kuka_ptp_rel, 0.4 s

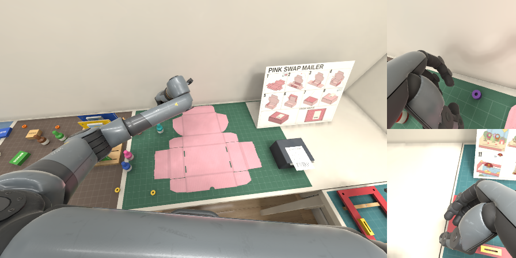R joints -47 25 51 129 55 -69 75, 251 -601 168, 58 37 -73, 10 -92 -39, 21, tips 17 28 124, 25 65 125, 6 66 125, -13 40 66. L joints 43 29 -54 82 17 -98 113, 639 171 73, 6 -4 -100, -46 -89 1, 15, tips 17 -24 108, 26 -68 109, 6 -43 74, -13 -40 67. Torso joints 698. Base. Head 4 56. Camera 121 5 641, 56 4 -83, 7 -100 0

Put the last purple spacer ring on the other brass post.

R: PTP_REL {A1 -0.06, A2 -0.07, A3 0.03, A4 0.09, A5 0.01, A6 0.01, A7 -0.01}
R: GRIP(21.3)
L: PTP_REL {A1 3.52, A2 -7.40, A3 -1.30, A4 -16.15, A5 1.49, A6 2.94, A7 8.14}
L: GRIP(14.9)
